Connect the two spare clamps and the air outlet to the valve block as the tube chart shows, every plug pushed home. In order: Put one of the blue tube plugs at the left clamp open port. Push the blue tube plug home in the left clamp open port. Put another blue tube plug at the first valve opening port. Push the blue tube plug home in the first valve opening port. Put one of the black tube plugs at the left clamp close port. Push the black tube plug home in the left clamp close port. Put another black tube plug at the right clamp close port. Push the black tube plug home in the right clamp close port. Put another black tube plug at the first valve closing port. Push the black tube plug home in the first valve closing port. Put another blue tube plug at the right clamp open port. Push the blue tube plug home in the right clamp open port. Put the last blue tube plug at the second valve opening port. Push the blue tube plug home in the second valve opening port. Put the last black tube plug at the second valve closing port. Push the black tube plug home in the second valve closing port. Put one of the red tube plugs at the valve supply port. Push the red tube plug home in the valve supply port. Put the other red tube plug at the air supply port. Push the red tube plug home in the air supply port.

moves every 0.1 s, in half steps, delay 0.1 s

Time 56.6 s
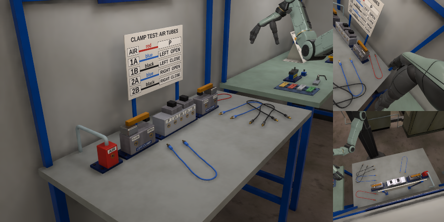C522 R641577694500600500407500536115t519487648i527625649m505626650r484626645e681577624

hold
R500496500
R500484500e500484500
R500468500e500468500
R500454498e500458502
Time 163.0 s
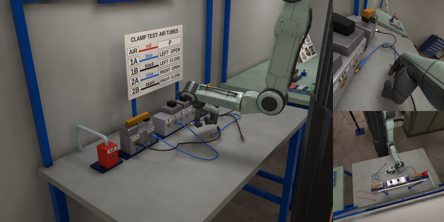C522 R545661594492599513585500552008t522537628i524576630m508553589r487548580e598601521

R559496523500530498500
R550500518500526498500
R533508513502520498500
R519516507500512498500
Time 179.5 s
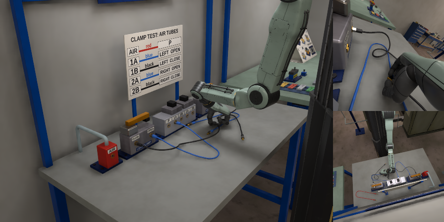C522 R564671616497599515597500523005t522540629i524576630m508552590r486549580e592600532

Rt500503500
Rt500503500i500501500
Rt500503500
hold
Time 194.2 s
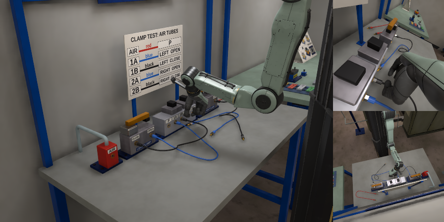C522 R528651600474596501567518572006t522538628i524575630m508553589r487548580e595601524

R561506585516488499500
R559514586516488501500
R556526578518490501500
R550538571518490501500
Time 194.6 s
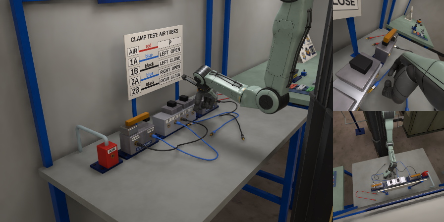C522 R540651616473596508561511578005t522539629i524574631m508553590r487548580e599601523

R538544557514492502500
R523546543512494502500
R509540529510496500500
R499530516508496501500
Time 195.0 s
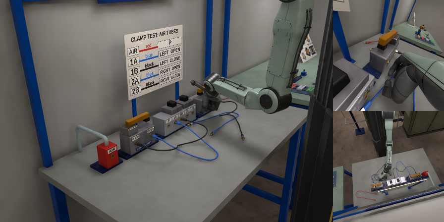C522 R549660632471594516555503584005t522539629i524574631m508553590r487548580e601601523

R497518507
hold
hold
hold
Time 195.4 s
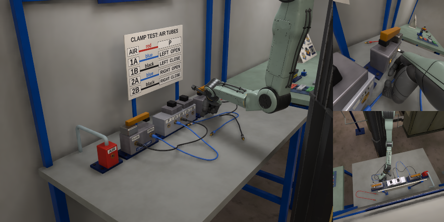C522 R549664634470594519553500585005t522539629i524574631m508553590r487548580e600601524

R497514507500506502500
R494530511503512504500
R493532509503510504500
R499526504502506502500
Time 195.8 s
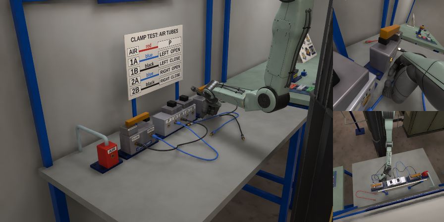C522 R549668636469593521557500582005t522539629i524574631m508553590r487548580e599601526

R509514494
R519504483
R532502470
R541502465t499500500
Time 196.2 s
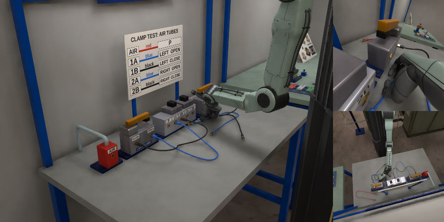C522 R550671635469592523559500581005t523539629i524574631m508553590r487548580e600601525

R546502462
R546502460
R544502460
R542502463
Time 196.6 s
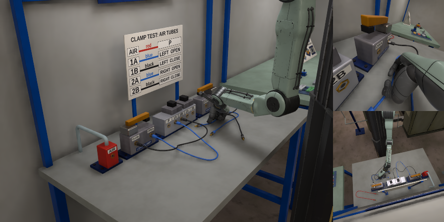C522 R558671628469592522559500581005t523539629i524574631m508553590r487548580e606602515

R536502470t499500500
R527500477t498500500
R513488490
R498474498
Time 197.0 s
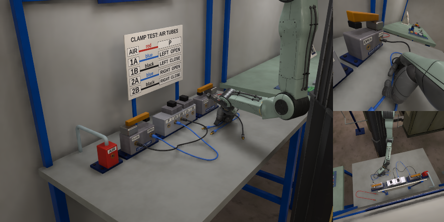C522 R567671620469592522559500581005t522539628i524574631m508553590r487548580e611601507

R484470501497492496500
R476474500494482491500t501500500
R467480497492474487500
R459486497491470485500
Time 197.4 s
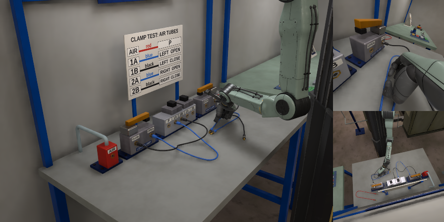C522 R565665620471594519553500585005t521539629i524574631m508553590r487548580e611601507

R456490493491468483500
R456492491491468483500
R461494494493472485500
R469498495496476488500
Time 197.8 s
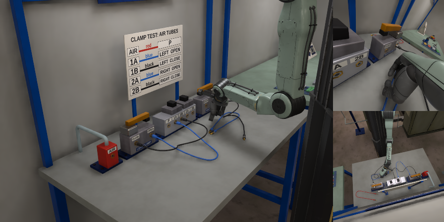C522 R556663618480598507532500595005t522539629i524574631m508553590r487548580e608602512

R481498497499486494500
hold
hold
hold
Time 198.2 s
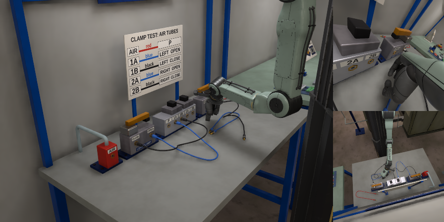C522 R551663617486599503521500598005t522539629i524574631m508553590r487548580e607602514

R508500497500488500500t500496500i499503500
R515502493500474500500
R521500490500468500500
R523498490500466502500i500501500
